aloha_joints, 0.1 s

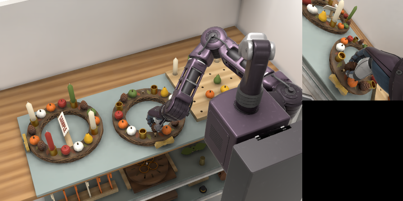R joints 98 -8 -116 120 -131 81 -56, 343 143 961, 0 0 -100, 97 26 1, 23, tips 13 22 104, 20 58 105, 5 58 105, -9 36 47, -18 35 43. Torso joints 721. Base. Camera -514 516 2074, 64 -27 -72, -40 -92 -1
[1.713, -0.142, -2.028, 2.100, -2.293, 1.413, -0.969, 0.28, 0.013, 0.022, 0.104, 0.020, 0.058, 0.105, 0.005, 0.058, 0.105, -0.009, 0.036, 0.047, -0.018, 0.035, 0.043, 0.721, 0.000, 0.000, 0.000]

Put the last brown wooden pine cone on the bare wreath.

[1.695, -0.148, -2.047, 2.087, -2.314, 1.407, -0.963, 0.10, 0.015, 0.042, 0.097, 0.018, 0.046, 0.102, 0.005, 0.049, 0.102, -0.009, 0.035, 0.048, -0.018, 0.035, 0.043, 0.721, 0.000, 0.000, 0.000]
